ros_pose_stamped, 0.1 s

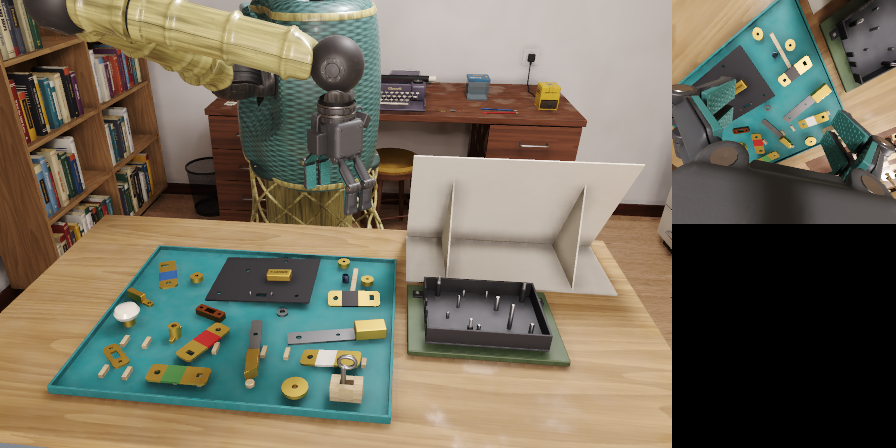R 658 -100 230, -1 0 -100, 93 36 -1, 112. Base. Camera 1492 -305 641, -85 21 -48, 24 97 0
pose: {position: {x: 0.6584, y: -0.1003, z: 0.2300}, orientation: {x: -0.568, y: -0.823, z: 0.004, w: 0.002}}
gripper: {position: 0.1119}
base: {forward: 0.0000, left: 0.0000, turn_left: 0.000}

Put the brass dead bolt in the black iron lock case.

pose: {position: {x: 0.6927, y: -0.1076, z: 0.1907}, orientation: {x: -0.624, y: -0.782, z: 0.005, w: -0.002}}
base: {forward: 0.0003, left: 0.0000, turn_left: 0.000}
